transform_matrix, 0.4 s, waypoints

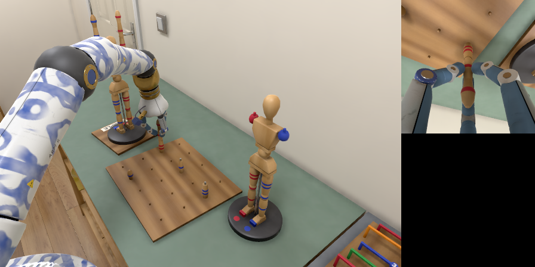R 555 441 97, 15 8 -99, -1 100 8, 13, tips 0 -14 147, 12 7 147, -12 7 147. Base. Camera 204 -283 624, 48 67 -56, 81 -59 -1
matrix: -0.989 -0.006 0.151 0.555 0.007 0.997 0.083 0.441 -0.151 0.083 -0.985 0.097; gripper: 0.013; thumb: 0.000 -0.014 0.147; index: 0.012 0.007 0.147; middle: -0.012 0.007 0.147
base: 0.000 0.000 0.000

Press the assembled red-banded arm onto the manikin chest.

matrix: -0.989 -0.006 0.151 0.555 0.007 0.997 0.083 0.441 -0.151 0.083 -0.985 0.096; gripper: 0.000; thumb: 0.000 0.005 0.136; index: -0.012 -0.007 0.129; middle: 0.012 -0.007 0.129
